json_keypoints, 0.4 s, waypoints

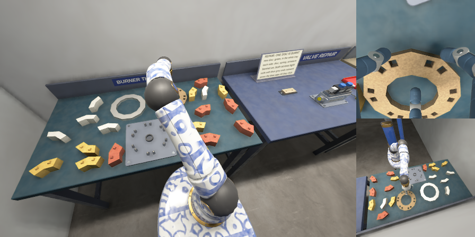R 616 64 62, 0 -1 -100, 74 68 0, 75, tips 0 -45 147, 39 23 147, -39 22 147. Base. Camera 14 134 653, 61 -14 -78, -22 -98 0
{"arm": {"points": [616.6, 64.5, 181.6, 581.6, 32.0, 61.8, 651.3, 95.8, 61.4], "thumb": [0.0, -45.3, 146.6], "index": [39.3, 22.7, 146.8], "middle": [-39.2, 22.4, 146.7]}, "base": [0.0, 0.0, 0.000]}

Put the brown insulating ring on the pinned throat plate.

{"arm": {"points": [624.8, 52.9, 180.7, 590.3, 20.4, 60.7, 660.0, 84.2, 60.6], "thumb": [0.0, -45.7, 146.6], "index": [38.9, 22.4, 147.0], "middle": [-39.0, 23.0, 147.0]}, "base": [-0.1, -0.1, 0.000]}
